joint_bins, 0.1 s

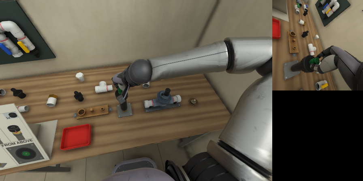R joints 131 41 56 129 79 42 -124, 419 6 202, 0 0 -100, 79 61 0, 8, tips 13 25 104, 13 55 105, 6 37 59, -8 34 52. Torso joints 823. Base. Head -9 55. Camera 122 -13 624, 56 -9 -82, -16 -99 0

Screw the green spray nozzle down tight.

131 114 130 128 126 151 174 0 127 129 128 128 127 128 128 128 128 128 128 127 128 128 128 128 128 128
